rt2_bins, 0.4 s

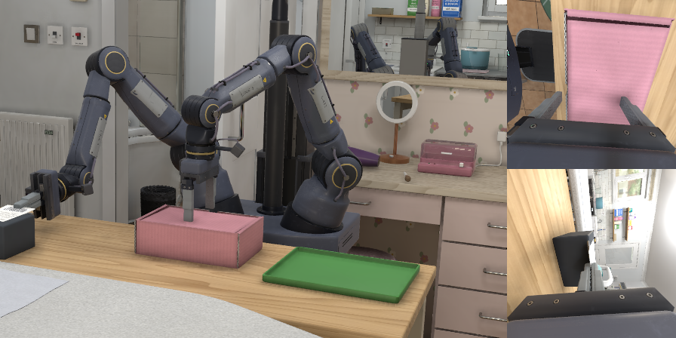R 593 -398 77, 99 -3 -10, 10 -1 99, 1. L 463 -11 89, -2 0 -100, 100 0 -2, 110. Base. Camera 2134 716 567, -92 -33 -21, -34 94 3

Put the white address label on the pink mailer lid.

0 128 128 128 128 128 128 254 128 128 128 128 128 128 0 128 128 128
